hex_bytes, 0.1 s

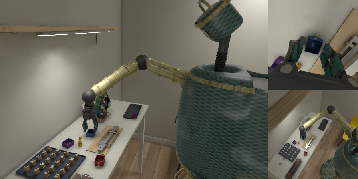R -271 667 1042, 0 100 0, 100 0 -9, 58. Base. Camera 722, 1 34 94, 100 -3 0

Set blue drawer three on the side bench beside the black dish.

7FC7FD84F8008008007AD800800800
